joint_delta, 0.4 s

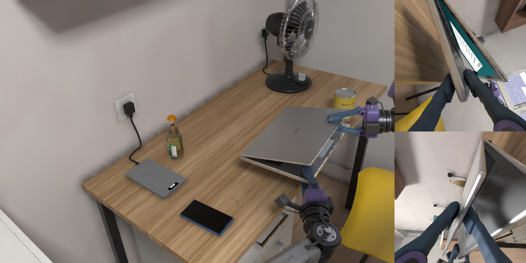R joints 86 108 -102 101 10 36 -16, 455 -533 140, 87 48 -11, -12 -1 -99, 5. L joints 66 -18 -101 80 -32 -52 5, 420 -334 88, 64 -77 6, -11 -2 99, 14. Torso joints 12. Camera 80 354 743, 61 -56 -56, -71 -69 -8

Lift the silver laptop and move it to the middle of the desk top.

R518486442473540519428495 L471486479457456510525486
